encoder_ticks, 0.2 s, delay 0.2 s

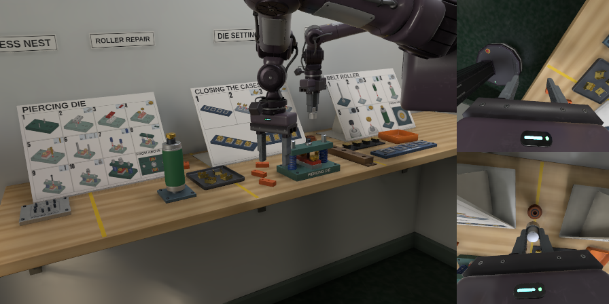R joints 111 55 -121 80 -78 13 132, 532 -400 144, 1 -1 -100, -32 -95 0, 24. L joints 114 48 -123 121 -70 6 64, 404 199 119, 0 0 -100, 100 -10 0, 59. Torso joints 781. Base. Camera -5 998 399, 55 -79 -28, -83 -55 -5
3309,2675,672,2960,1160,2198,3553,24,3350,2595,651,3426,1255,2121,2778,59,781,0,0,2048

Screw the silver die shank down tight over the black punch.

3402,2661,619,3098,1163,2229,3373,1,3349,2594,651,3426,1255,2121,2777,59,781,0,0,2048
